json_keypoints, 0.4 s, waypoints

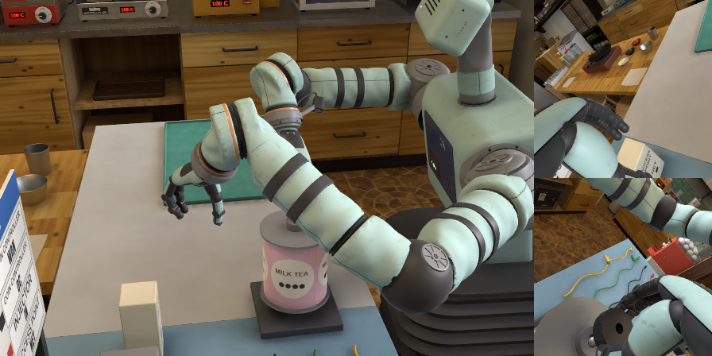R 409 149 247, 0 0 -100, -19 98 0, 36, tips 13 14 104, 19 63 105, 4 63 105. L 570 254 281, -8 -15 -99, -87 50 0, 50, tips 13 -8 105, 18 -70 106, 4 -70 106. Base. Camera 501 1094 776, -4 -89 -46, -100 5 -1
{"right": {"points": [408.7, 149.2, 367.5, 414.1, 121.6, 247.5, 403.7, 176.8, 247.5], "thumb": [12.8, 14.1, 104.3], "index": [18.6, 62.6, 105.1], "middle": [3.7, 63.1, 105.0]}, "left": {"points": [580.1, 271.6, 399.0, 539.6, 271.2, 280.8, 600.2, 236.3, 280.8], "thumb": [12.6, -7.9, 104.7], "index": [17.7, -70.5, 105.6], "middle": [3.8, -70.4, 105.6]}, "base": [0.0, 0.0, 0.000]}

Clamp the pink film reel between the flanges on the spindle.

{"right": {"points": [410.7, 148.2, 358.5, 414.7, 127.9, 238.5, 407.1, 168.5, 238.5], "thumb": [13.7, 35.1, 99.3], "index": [17.6, 49.0, 102.1], "middle": [4.0, 55.3, 102.9]}, "left": {"points": [580.1, 271.3, 399.0, 539.4, 271.2, 280.8, 600.4, 236.1, 280.8], "thumb": [12.8, -7.5, 104.7], "index": [17.7, -70.7, 105.6], "middle": [3.8, -70.4, 105.8]}}
